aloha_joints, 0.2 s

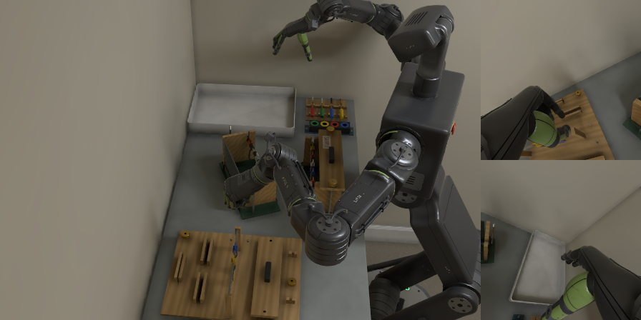R joints 87 58 -58 117 -109 96 -129, 470 -247 330, 0 0 -100, 100 1 0, 96, tips 15 -12 123, 21 106 124, 4 106 125, -13 107 122, -28 104 102. L joints 106 80 -108 134 54 -77 87, 415 321 193, 5 -9 -99, -90 -44 -1, 5, tips 15 -32 124, 15 -62 125, 7 -44 74, -10 -40 66, -22 -39 60. Torso joints 448. Base. Camera -61 1376 1390, 30 -68 -67, -92 -40 -1
[1.852, 1.394, -1.878, 2.339, 0.938, -1.340, 1.525, 0.06, 0.015, -0.032, 0.124, 0.015, -0.062, 0.125, 0.007, -0.044, 0.074, -0.010, -0.040, 0.066, -0.022, -0.039, 0.060, 1.526, 1.018, -1.015, 2.035, -1.897, 1.670, -2.247, 1.00, 0.015, -0.012, 0.123, 0.021, 0.106, 0.124, 0.004, 0.106, 0.125, -0.013, 0.107, 0.122, -0.028, 0.104, 0.102, 0.448, 0.000, 0.000, 0.000]

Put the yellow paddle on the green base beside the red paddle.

[1.821, 1.564, -1.882, 2.312, 0.925, -1.234, 1.297, 0.06, 0.015, -0.032, 0.124, 0.015, -0.062, 0.125, 0.007, -0.044, 0.074, -0.010, -0.040, 0.065, -0.021, -0.039, 0.060, 1.527, 1.017, -1.016, 2.034, -1.898, 1.670, -2.248, 1.00, 0.015, -0.012, 0.123, 0.021, 0.106, 0.124, 0.004, 0.106, 0.125, -0.013, 0.107, 0.122, -0.028, 0.104, 0.102, 0.448, 0.000, 0.000, 0.000]
